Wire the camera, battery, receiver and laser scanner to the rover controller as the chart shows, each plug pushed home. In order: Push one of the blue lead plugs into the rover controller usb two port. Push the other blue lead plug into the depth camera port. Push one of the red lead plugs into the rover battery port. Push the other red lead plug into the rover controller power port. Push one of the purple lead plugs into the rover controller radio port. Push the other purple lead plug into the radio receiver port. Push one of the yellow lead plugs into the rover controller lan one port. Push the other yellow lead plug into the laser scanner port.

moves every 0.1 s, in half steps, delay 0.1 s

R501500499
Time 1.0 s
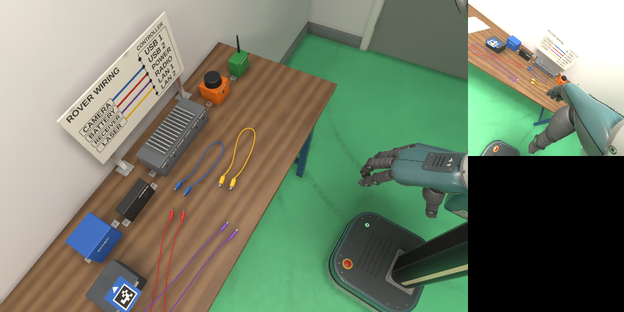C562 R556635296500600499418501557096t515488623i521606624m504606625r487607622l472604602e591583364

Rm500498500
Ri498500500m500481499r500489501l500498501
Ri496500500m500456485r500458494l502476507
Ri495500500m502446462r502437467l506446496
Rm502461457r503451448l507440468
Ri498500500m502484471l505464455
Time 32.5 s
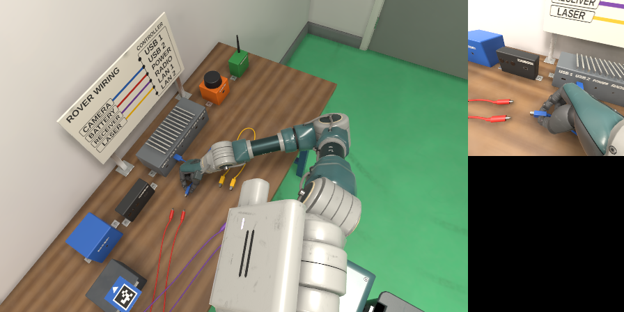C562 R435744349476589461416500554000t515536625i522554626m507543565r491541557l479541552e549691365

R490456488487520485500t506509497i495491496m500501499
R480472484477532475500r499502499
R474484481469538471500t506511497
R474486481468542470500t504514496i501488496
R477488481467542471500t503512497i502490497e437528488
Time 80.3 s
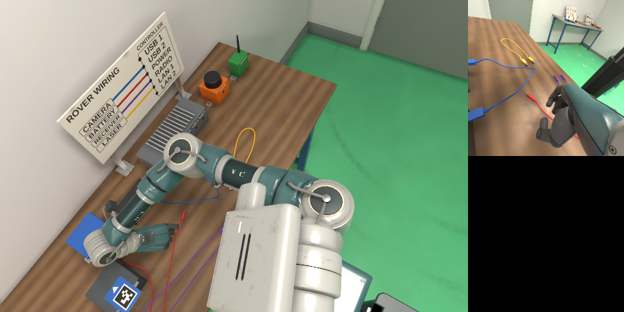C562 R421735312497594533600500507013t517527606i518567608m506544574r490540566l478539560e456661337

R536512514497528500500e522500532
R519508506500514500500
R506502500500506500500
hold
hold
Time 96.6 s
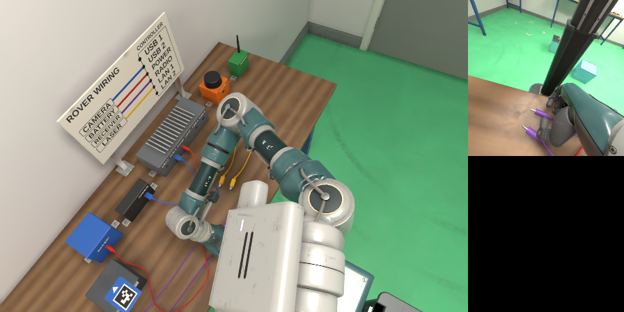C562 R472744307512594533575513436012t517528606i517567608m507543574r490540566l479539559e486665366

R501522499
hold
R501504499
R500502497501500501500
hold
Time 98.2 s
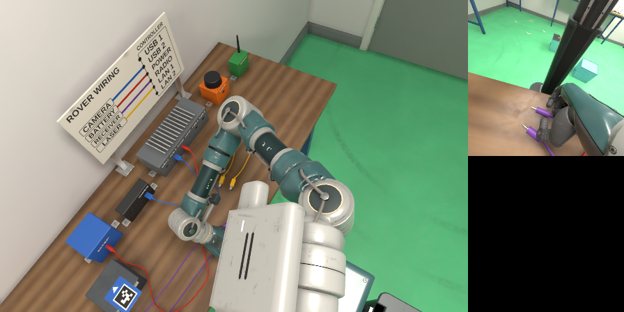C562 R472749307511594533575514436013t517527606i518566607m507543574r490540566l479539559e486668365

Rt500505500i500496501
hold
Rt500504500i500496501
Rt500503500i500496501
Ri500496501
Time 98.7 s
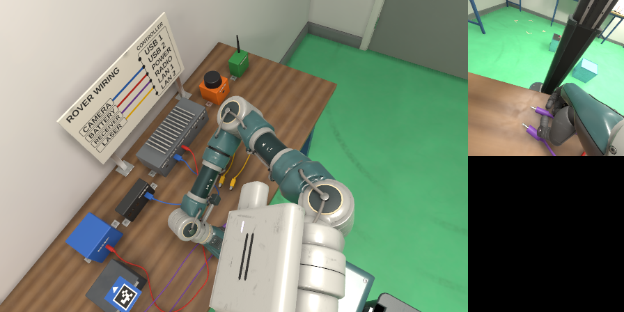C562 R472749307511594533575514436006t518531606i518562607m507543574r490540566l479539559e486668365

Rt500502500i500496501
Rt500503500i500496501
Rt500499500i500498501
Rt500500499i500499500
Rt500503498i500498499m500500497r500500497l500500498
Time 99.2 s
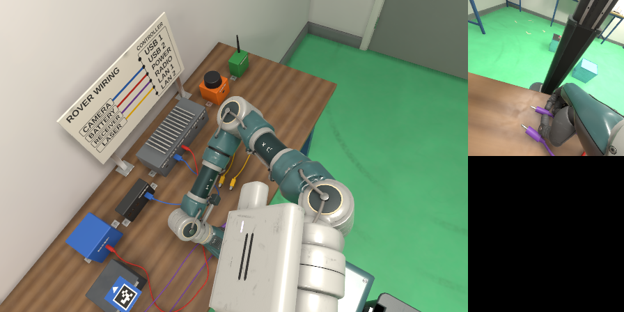C562 R472749307511594533575514436002t517534607i518557608m507543574r490540566l479539559e486668365

Rl501500497
Rt501504499i501497499m500500497r500500497
Rm500500497r500500497l501501497
Rm500500497
R501502501i500496499m500500497r500500497l500500498
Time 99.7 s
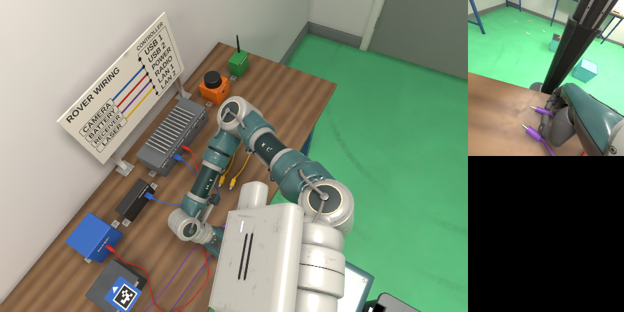C562 R472749307511594533575514436001t518535606i519557607m507544570r490540562l479539556e486668365

R501494501t501508497i501493497m500500497r500501498l500501498
R501484501t501512494i502489494m500500497r500501498
R503464497500500500500t501509495i502491495m500500497r499501498l500501498
R505450494499500499500t500504498i500495497m500501498r499501498
R521442489490500488500m500501498r500501498l500501499
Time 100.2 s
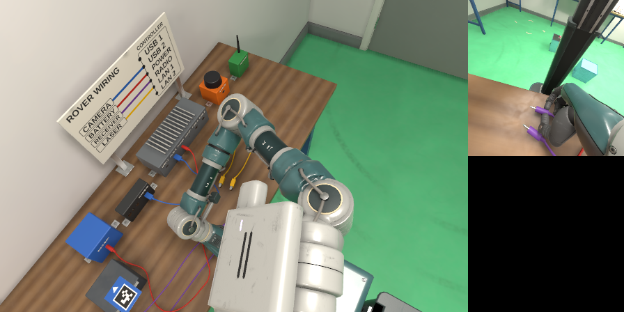C562 R472745307511594533575514436000t518535606i520557608m507544565r490541558l479541553e487666366

R542440484479500475500r500501498l500501499
R560438480473500467500t500506497i501494496
R567436478469500463500t501507497i502493496
R560424482473496467500t501508496i502491495
R548412493481492477500t501509495i502490494r500501500
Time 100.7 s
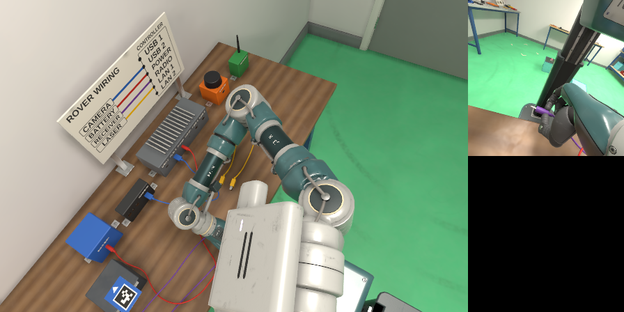C562 R485729303532594515575485436001t518535606i519557608m507545563r490542556l478542551e493663370

R533400500493490490500t501511494i502489493e516454512
R523394508503486500500i501489493e510436512
R519394509513486515500e510424510
R516400509521488528500t503513493i495490494e516414507
R514410508524488533500
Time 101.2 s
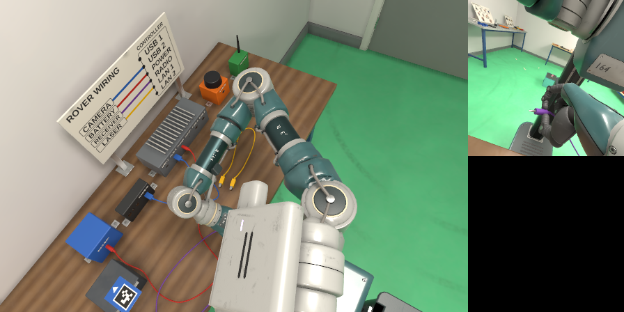C562 R493702304534593514580479444000t517535606i525555607m507545563r490543556l478542551e498650373

R513424507524490533500
R510442504521492528500
R509460503515496519500t502511495
R504480501507498510500t502510495i500490493
Rt502506498i499493496m500501499r500500499
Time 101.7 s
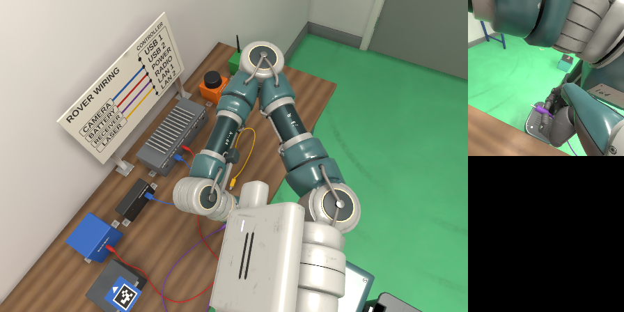C562 R494684307506594534586512450000t518536606i521556608m507545563r490543556l478542551e501631373

Rt502505498i499494497
hold
hold
R501498496
hold
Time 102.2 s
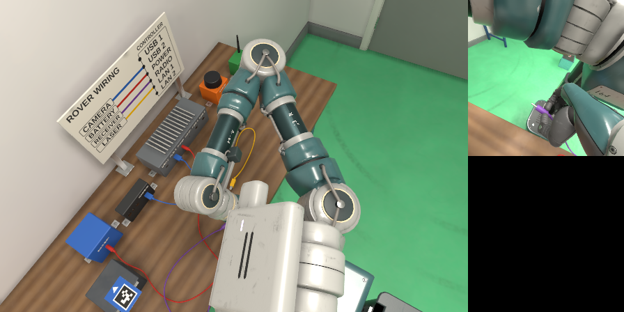C562 R494683307505594534586514450001t519535607i518556608m507546562r490543556l478542551e501630372

hold
hold
hold
hold
R500500497501500501500
R497500500501498501500
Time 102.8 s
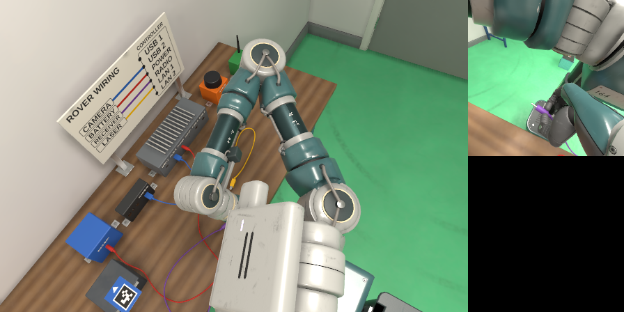C562 R494683307505594534586513450001t519535607i518556608m507546562r490543556l478542551e501630372

R486502515501490501500
R473506535500482503500
R455510557500474506500e524512509
R443514573503466508500t500506497i501493496m500500501e531488507
R433516583505458510500t500507497i502492495e533462500
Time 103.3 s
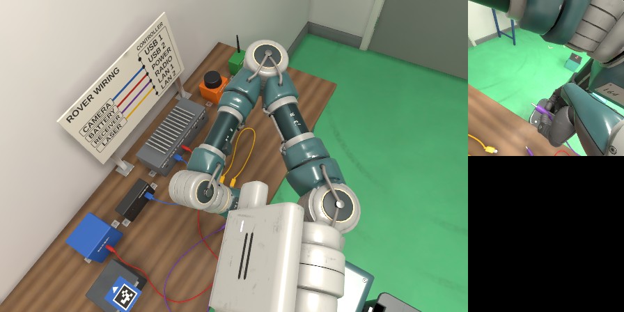C562 R490684313500594535590515459001t519535607i518556608m507546562r490543556l478542551e503632374

R428514592505454510500t500509496i502491494e535454497
R424514596503452508500t500510495i502490493e534480505
R425516597502452510500t501511495i502489493e534510510
R425516597500454511500t501512494i503488492e534522513
R428518597500454511500e531522510
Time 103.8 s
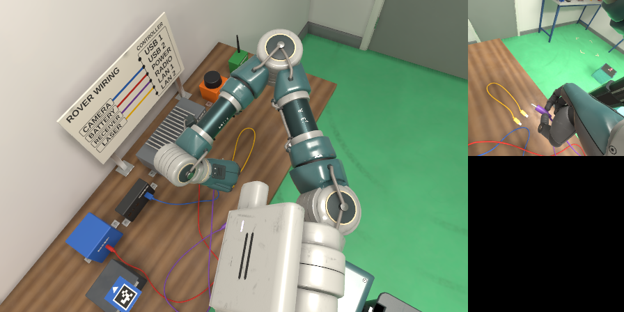C562 R469689340478592531597523500001t519535607i519556608m507546563r490543556l478542551e512627375

R435528593500452511500e536524512
R448542588500452511500
R472564583500452511500
R491586577500452511500
R504598572498452511500
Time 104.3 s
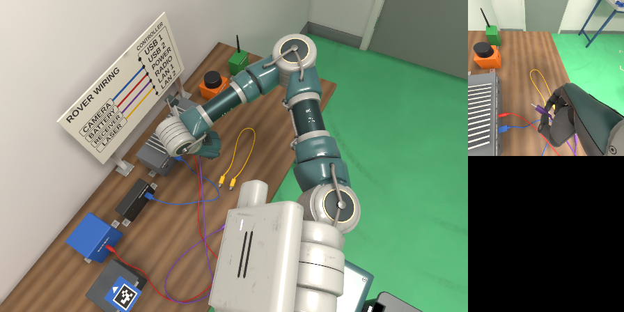C562 R453700364460590516586531540001t519535607i518556608m507546563r490543556l478542551e522635378

R506602566496454510500
R508598562497456509500e561536499
R503588555496460507500e545526498
R496572540496468507500e518522498
R491560524497474506500
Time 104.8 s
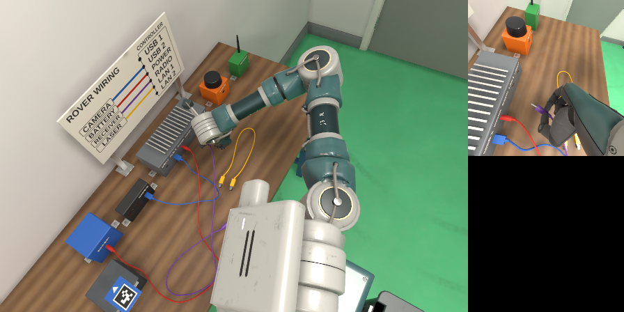C562 R454726382452587493561539569001t519535607i519556608m507546563r490543556l478542551e538646379

R485548513499480504500
R488536507500484503500
R493518502
R499504499t500510495i502489493
R500498497499500501500t500506497i502492495m500500499
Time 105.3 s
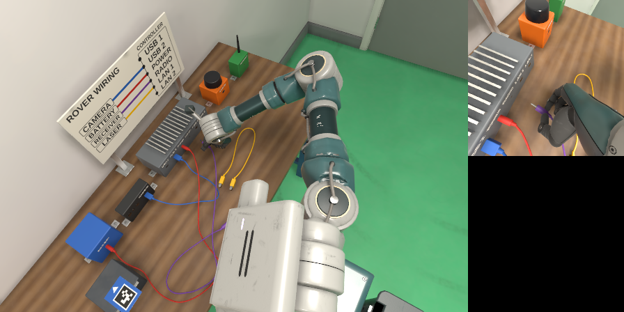C562 R452738386452586483548542577001t519535607i519556608m507546563r490543556l478542551e537649379

Rt500505498i501494496
hold
hold
R488502507495494490500
R472506518489490482500
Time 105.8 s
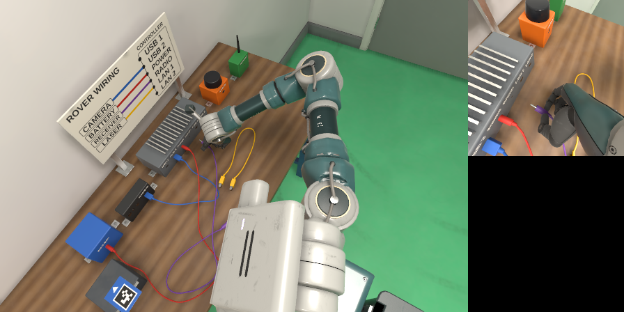C562 R452738386451586483548543577001t518535607i519556608m507546562r490543556l478542551e537649379

R467504521488488481500i501493495m500500501
R474504516491490483500
R483500509494494489500
R490498505
R492498503
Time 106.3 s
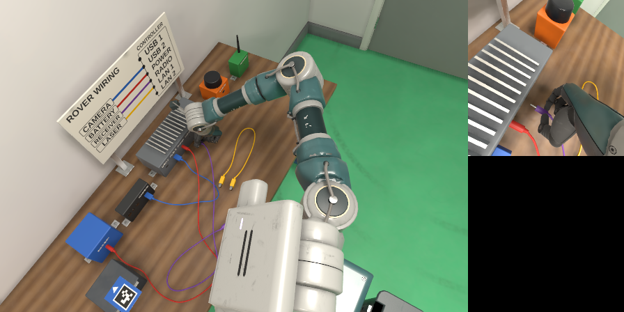C562 R445740390466590472547542577001t518535607i520556608m507546563r490543556l478542551e525648379

R492498503
R493498502
hold
hold
hold
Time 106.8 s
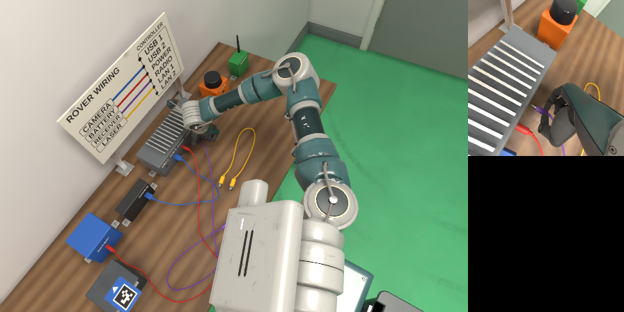C562 R444739391466590471548542577001t518535607i520556608m507546563r490543556l478542551e523649379

R500496500
R499496501
R496496502
R496496502
R496498502
R494498500
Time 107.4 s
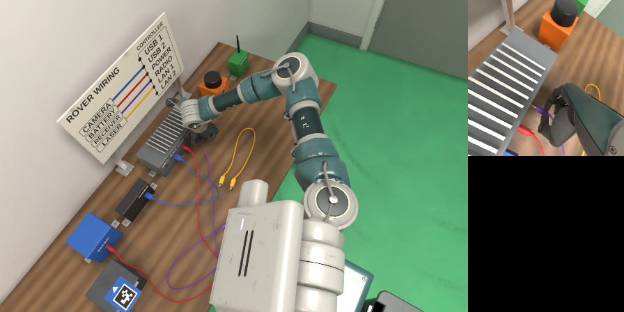C562 R443739392466590472548542577001t518535607i520556608m507546563r490543556l478542551e522648379

R493498502
R492498503
hold
Rt501507497
Rt502508497i501491495
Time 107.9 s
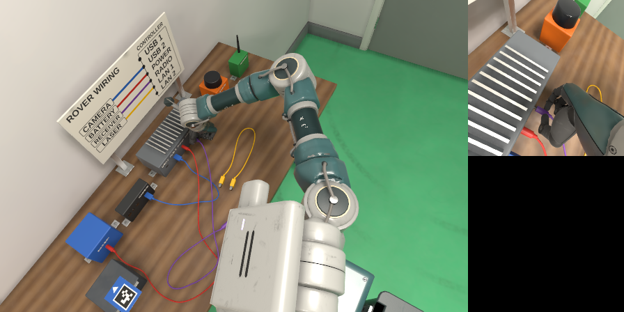C562 R442739393466590472548542577001t517534607i520556608m507546563r490543556l478542551e521649379

Rt502509496i501490494
Rt502511495i501489493
Rt502512494i502488492
Rt502512494i501487491
Ri498486490
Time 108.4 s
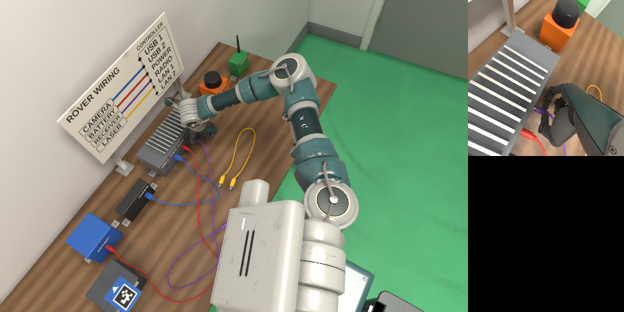C562 R442739393466590472548542577001t517535607i522556609m507546563r490543556l478542551e521649379

hold
Rt504511495i502488492
Rt503510495i502489492
Rt503508497i502491494
Rt502509496i500489492
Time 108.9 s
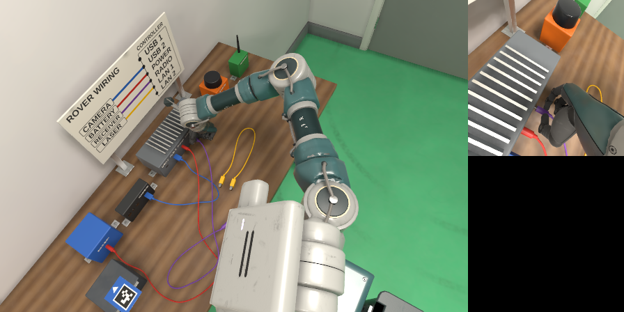C562 R442739393467590472548542577001t518535607i522556609m507546563r490543556l478542551e520649379

Rt502511495i499487490
Rt503512495i500486490
R497496497t504515492i501484487r499500500
R496498499t504515493i503486490
R493500502t504517491i504484488
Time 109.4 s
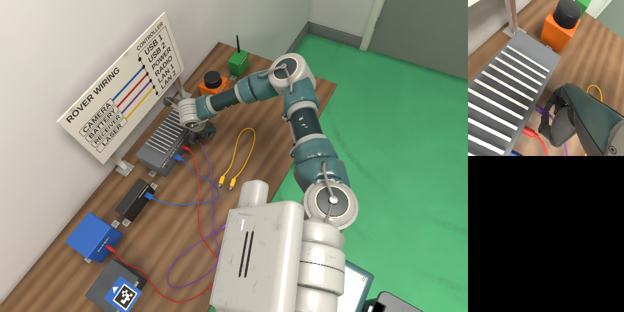C562 R441739393466590472547542577001t518535607i519556608m507546563r490543556l478542551e520649379

R490500505t504520489i505482486
R487500505t504521488i505481485
R487498505
R487496505
hold
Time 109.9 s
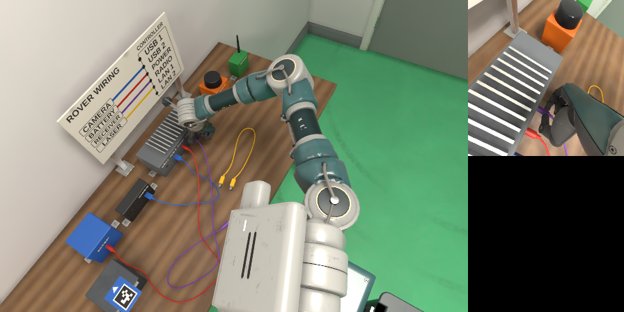C562 R440739394467590471548542577000t517536606i518556608m507546563r489543556l478542551e519649379

R490498502
hold
hold
R487498505
R485498505
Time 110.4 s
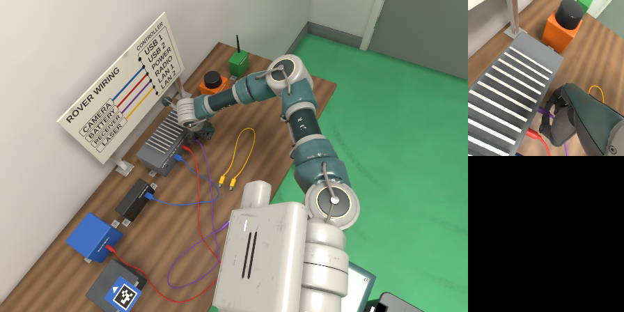C562 R440739394467590472548542577000t516536606i518556608m507546563r489543556l478542551e518649379

R485496505
hold
hold
R496496499
R500498497
R504498496e504494501
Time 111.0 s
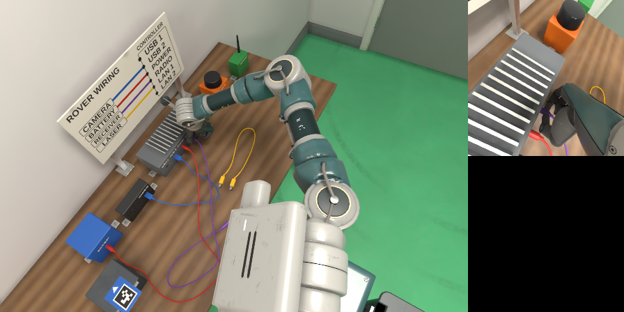C562 R439739394466590472548542577000t516536606i518556608m507546563r489543556l478542551e517649379

R507498496
hold
R504498496t504515492i504484488
Rt501505498i501494497
Rt499500500i500501500
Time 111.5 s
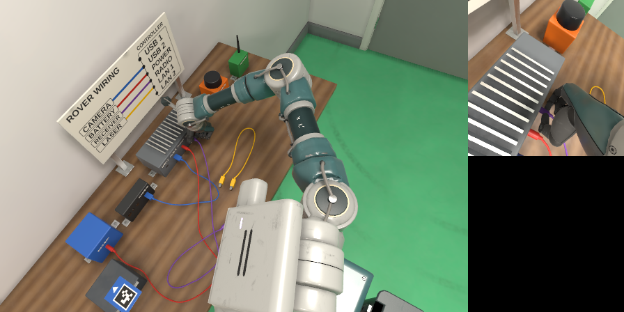C562 R439739394466590472547542577000t518536606i519556608m507546563r489543556l478542551e518648379

Rt499499500
Rt500498500i500502499
Rt500497501i500502499
Rt500494500i499507500m500499502r500499501l500499501
Rt500494500m500499505r500499502
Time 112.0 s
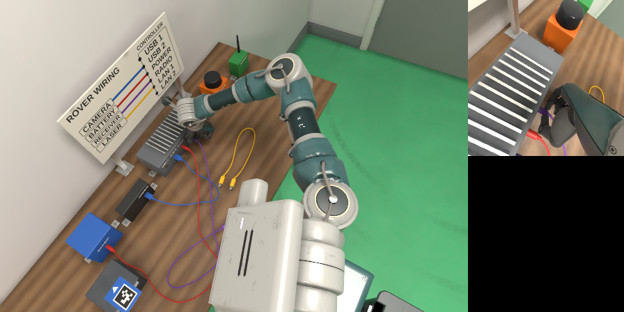C562 R440739394466590471548542577004t518533607i518559608m507546563r489543556l478542551e518648379

Rt500497499m500500506r500498506l501498505
Rt500500499m500500506r500499504l501499504
Rt500501500m500499505l501498503
Rm500499504r500500502l500499504
hold
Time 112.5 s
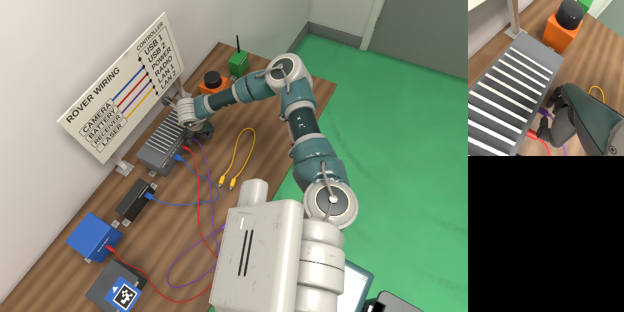C562 R440739394466590472548542577011t518529606i517565608m507544571r490541561l479539556e518648379

Rm500500502r500500502
Rr500500502
R501496499r500500502
R507482501r500500502
R513466504503500500500
R517456499516502498500
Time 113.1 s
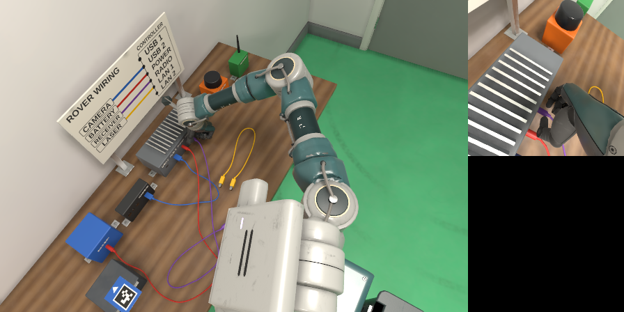C562 R440738394466590472548542577010t518529607i517565608m507544574r490541565l478539559e519648379

R520456491530504495500
R519454482539504493500
R519456480545506493500
R517462473542512493500
R517474461535520492500t500499500
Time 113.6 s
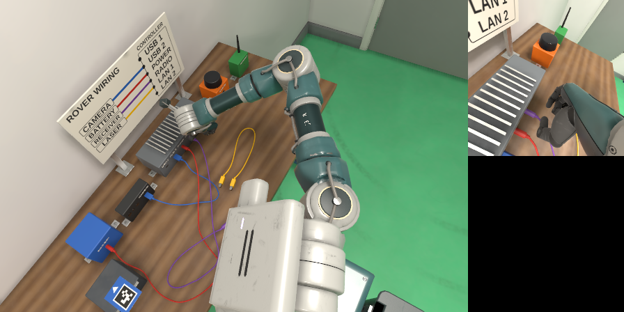C562 R445726393469595498551518584010t518529607i517565608m507544574r490541566l478539559e522642379

R515488440522534494500e440494491
R516504422513548495500t500498500i500501500
R514512412506556497500
R514518403501560499500
R514520403499560499500
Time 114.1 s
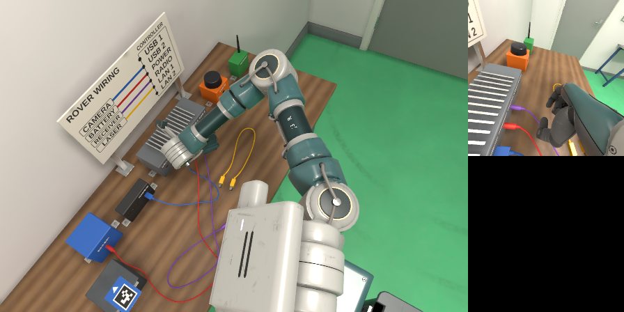C562 R449724378478594526577500564012t517527607i517566608m507544574r490541566l478539559e507643376

R514520403499560499500e433512475
R514520403499562499500
R512520402499562499500
R514522403497562500500
R514520403497562500500e454504476
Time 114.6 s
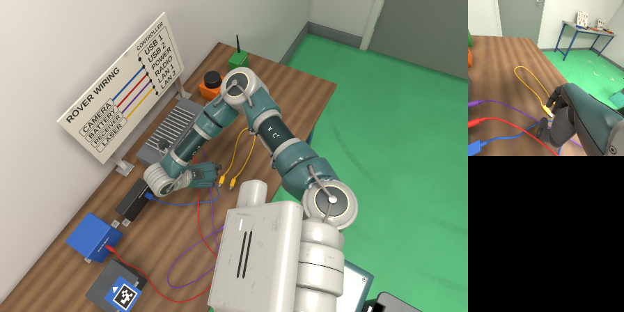C562 R453729354495594535599500514013t517527607i517566608m507544574r490541566l478539559e490649370

R514518403497562500500
R511516403499562499500
R512518405499562499500
R512520405497562500500
R511518409497560500500
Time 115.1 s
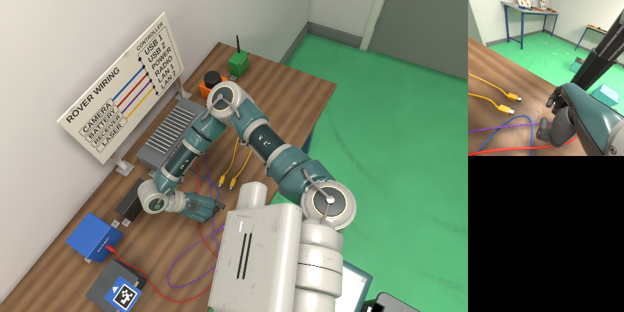C562 R457733329515593533591500460013t517527607i517566608m507544574r490541566l478539559e482654365

R509516418497554500500e506534500
R508512436497540500500e510534501
R506508456497528500500
R503504476499516501500
R501502490
